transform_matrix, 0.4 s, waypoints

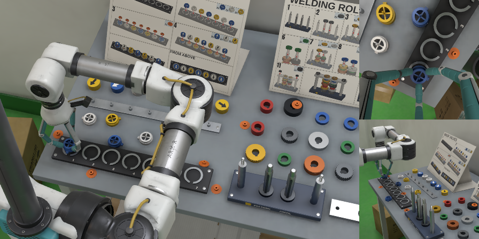R 338 178 46, 0 0 -100, -99 -13 0, 30, tips 0 -22 199, 18 11 199, -19 11 199. Base. Camera -313 -524 1468, 49 26 -83, 41 -91 -4
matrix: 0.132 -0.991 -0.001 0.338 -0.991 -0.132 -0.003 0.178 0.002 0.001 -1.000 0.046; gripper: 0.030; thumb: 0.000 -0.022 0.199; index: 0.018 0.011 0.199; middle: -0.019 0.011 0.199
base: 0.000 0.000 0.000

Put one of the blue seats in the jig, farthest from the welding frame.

matrix: 0.131 -0.991 0.008 0.339 -0.987 -0.132 -0.089 0.179 0.089 0.004 -0.996 0.036; gripper: 0.016; thumb: 0.000 -0.016 0.197; index: 0.011 0.007 0.197; middle: -0.011 0.005 0.197
